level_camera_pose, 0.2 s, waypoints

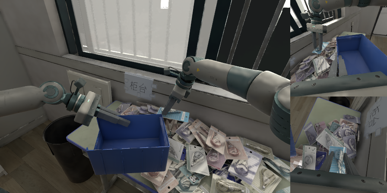R 104 441 589, -31 93 21, 39 -8 92, 41. L -70 377 423, 87 50 3, 6 -3 -100, 3. Camera 610, 0 53 85, 100 0 0
R526610397469593521539492592041 L482594356587550503506497400003

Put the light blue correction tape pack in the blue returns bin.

R525606396470593520537492592039 L482594356587549503506496400000
